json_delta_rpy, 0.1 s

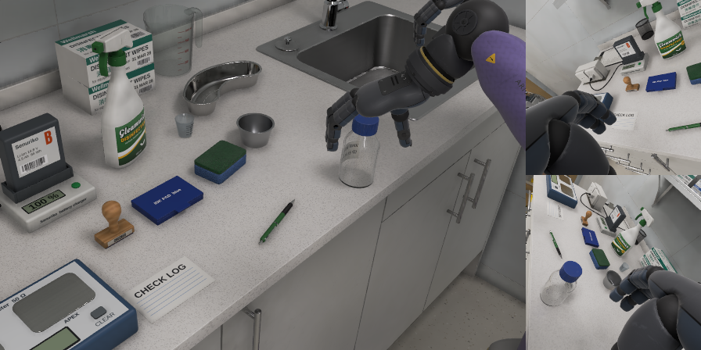R 267 -387 264, 0 0 -100, 100 0 0, 80, tips 17 -8 105, 26 88 107, 7 88 107. L 472 -32 270, -1 -7 -100, -100 1 1, 83, tips 17 11 104, 26 -92 107, 7 -92 107. Camera 668 676 735, -6 -80 -60, -100 4 5

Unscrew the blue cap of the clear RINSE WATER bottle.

{"right": {"position": {"x": 13.6, "y": 7.4, "z": -9.0}, "rotation": {"roll": 0.2, "pitch": 0.1, "yaw": -0.5}, "grip": 0.87, "thumb": {"thumb_x": 0.0, "thumb_y": 4.3, "thumb_z": 0.3}, "middle": {"middle_x": 0.0, "middle_y": 1.8, "middle_z": 0.0}}, "left": {"position": {"x": -5.4, "y": -18.5, "z": -13.4}, "rotation": {"roll": -6.0, "pitch": -0.1, "yaw": -0.9}}}
